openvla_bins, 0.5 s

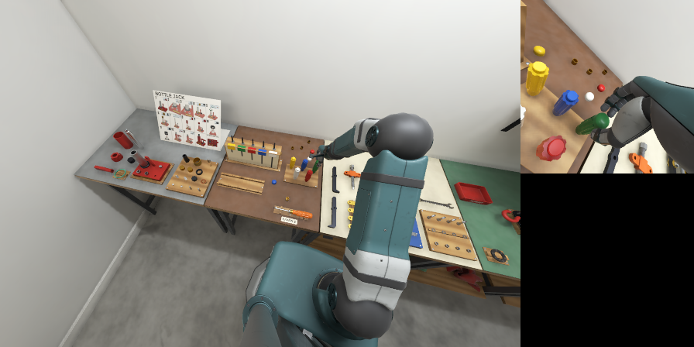R 308 -63 918, -1 58 81, 19 -80 57, 34, tips 15 22 124, 22 71 125, 4 71 125. Base. Head 25 58. Camera 859, 0 -54 -84

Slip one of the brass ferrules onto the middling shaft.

129 120 115 128 129 129 91 128 128 128 128 128 128 128 128 128 128 128 128 128 128
